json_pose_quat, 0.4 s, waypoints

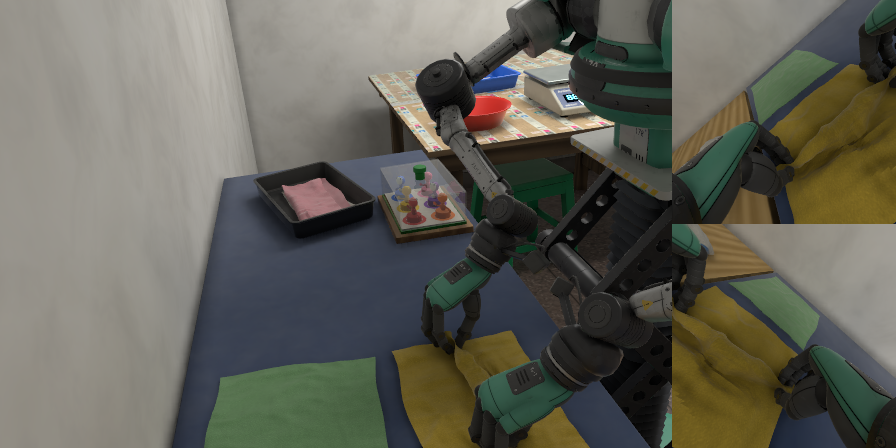R 384 140 17, 3 5 -100, 99 12 4, 1, tips 16 40 122, 21 56 124, 4 57 124, -12 54 121, -27 56 109. L 380 341 18, 3 -5 -100, -99 10 -3, 1, tips 15 -37 123, 21 -52 125, 4 -55 124, -13 -50 122, -28 -52 109. Base. Camera 587 847 608, -5 -90 -44, -99 11 -11
{"right": {"position": [0.384, 0.140, 0.017], "rotation": [0.006, -0.661, -0.750, -0.030], "gripper": 0.001, "thumb": [0.016, 0.040, 0.122], "index": [0.021, 0.056, 0.124], "middle": [0.004, 0.057, 0.124], "ring": [-0.012, 0.054, 0.121], "little": [-0.027, 0.056, 0.109]}, "left": {"position": [0.380, 0.341, 0.018], "rotation": [0.006, 0.669, -0.743, 0.027], "gripper": 0.001, "thumb": [0.015, -0.037, 0.123], "index": [0.021, -0.052, 0.125], "middle": [0.004, -0.055, 0.124], "ring": [-0.013, -0.050, 0.122], "little": [-0.028, -0.052, 0.109]}, "base": [0.000, 0.000, 0.000]}

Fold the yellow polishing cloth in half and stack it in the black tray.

{"right": {"position": [0.384, 0.139, 0.035], "rotation": [0.007, -0.663, -0.748, -0.027], "gripper": 0.000, "thumb": [0.016, 0.043, 0.121], "index": [0.021, 0.054, 0.124], "middle": [0.004, 0.057, 0.125], "ring": [-0.012, 0.055, 0.121], "little": [-0.028, 0.056, 0.109]}, "left": {"position": [0.380, 0.341, 0.036], "gripper": 0.000, "thumb": [0.015, -0.042, 0.121], "index": [0.021, -0.048, 0.123], "middle": [0.004, -0.056, 0.124], "ring": [-0.013, -0.051, 0.122], "little": [-0.028, -0.053, 0.109]}, "base": [0.000, 0.001, 0.000]}
